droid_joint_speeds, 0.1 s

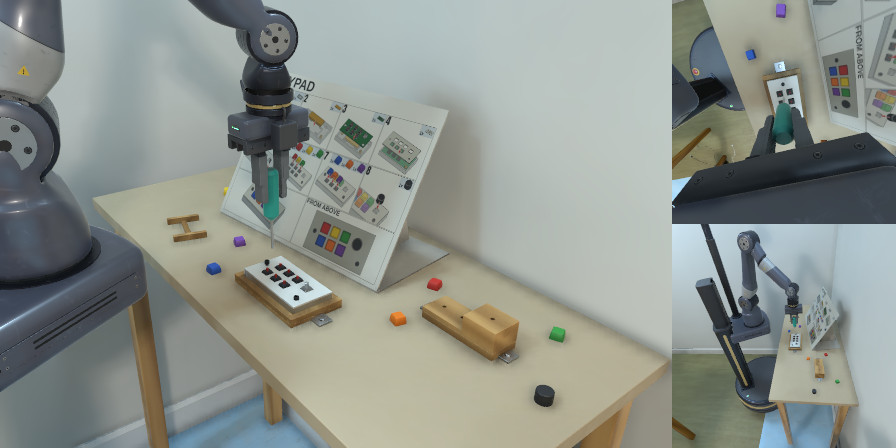R joints 40 21 112 0 47 -110, 317 -209 962, 0 0 -100, 94 -35 -1, 24. Torso joints 533. Camera -389 -670 1308, 81 40 -43, 45 -89 1

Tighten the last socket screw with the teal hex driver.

[-0.17, 0.03, -0.01, -0.07, 0.00, -1.46, 1.00, 0.000]
